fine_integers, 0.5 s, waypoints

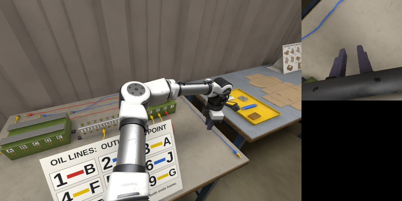R 578 -477 114, -1 -3 -100, -92 40 0, 23. Base. Camera 250 -32 631, 74 -30 -61, -37 -93 0
57801,-47702,11429,17009,-26087,339,2277,0,0,0

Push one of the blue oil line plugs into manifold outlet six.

50844,-52848,10669,8715,-30001,48,2277,3,2,1
